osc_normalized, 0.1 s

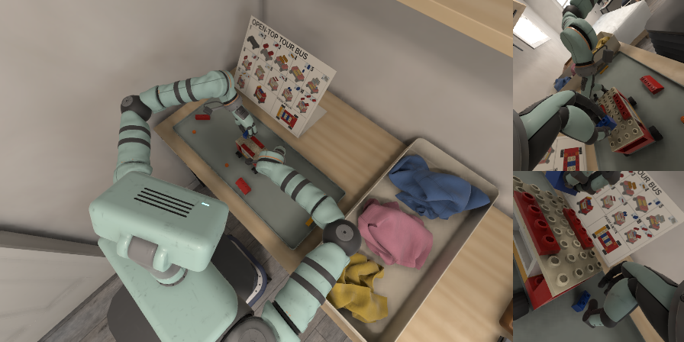R 534 110 52, 0 0 -100, 94 34 0, 14, tips 14 21 90, 14 59 92, 5 37 62. L 504 241 145, 0 0 -100, -17 99 0, 11, tips 13 -28 104, 20 -52 105, 5 -51 105. Base. Camera 227 -146 897, 24 31 -92, 72 -69 -4

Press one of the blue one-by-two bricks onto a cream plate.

[0.000, 0.000, 0.000, 0.000, 0.000, 0.000, 0.63, 0.000, 0.000, 0.000, 0.000, 0.000, 0.000, 0.000, 0.000, 0.000, -0.017, -0.027, -0.020, 0.000, 0.006, -0.078, 1.00, 0.000, 0.000, 0.000, 0.000, 0.000, 0.000, 0.000, 0.000, 0.000, 0.000, 0.000, 0.000]
